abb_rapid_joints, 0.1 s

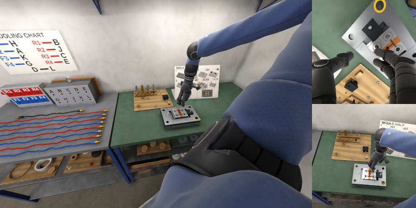R joints 12 122 -31 127 -58 17 22, 416 -647 110, -1 3 -100, -14 99 3, 52, tips 0 -38 176, 15 36 178, -15 36 178. Torso joints 664. Base. Head -44 40. Camera 114 -68 610, 55 -52 -65, -69 -72 0
MoveAbsJ [12.4,122.2,-30.7,127.2,-58.0,17.1,21.6], vmax, fine, tool0;
g_MoveTo 52.1;
Set_thumb [0.0,-38.5,176.4];
Set_index [15.2,36.0,178.0];
Set_middle [-15.2,36.2,178.0];
Set_torso [664.4];
Set_base [0.0,0.0,0.0];
Set_head [-43.6,40.1];

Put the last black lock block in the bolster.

MoveAbsJ [9.6,119.8,-26.0,124.8,-60.8,16.6,37.7], vmax, fine, tool0;
g_MoveTo 52.3;
Set_thumb [0.0,-39.1,176.2];
Set_index [15.2,35.9,178.0];
Set_head [-43.5,40.1];
